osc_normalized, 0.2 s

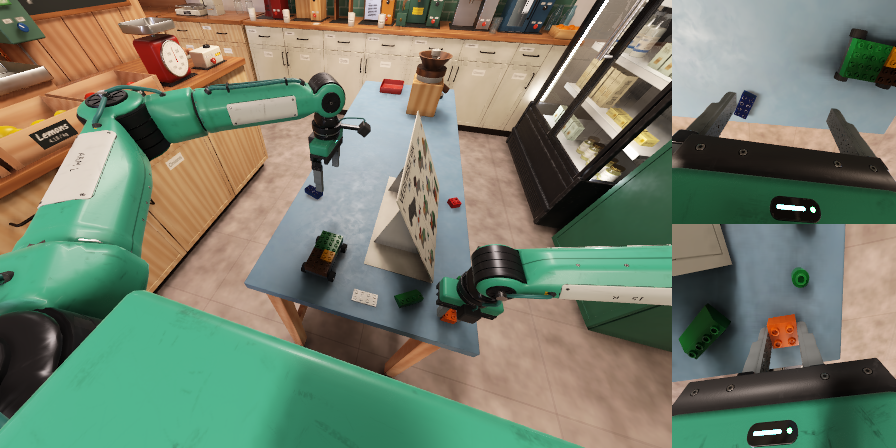R 385 -183 20, -1 0 -100, 1 -100 0, 30. L 621 200 172, 0 0 -100, -100 6 0, 110. Base. Head 17 50. Camera 129 23 573, 61 19 -77, 30 -95 0

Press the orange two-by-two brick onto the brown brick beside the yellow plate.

[0.005, 0.000, 0.014, 0.000, 0.000, 0.000, 0.65, 0.000, 0.000, 0.000, 0.000, 0.000, 0.000, -1.00, 0.000, 0.000, 0.000, 0.000, 0.000]
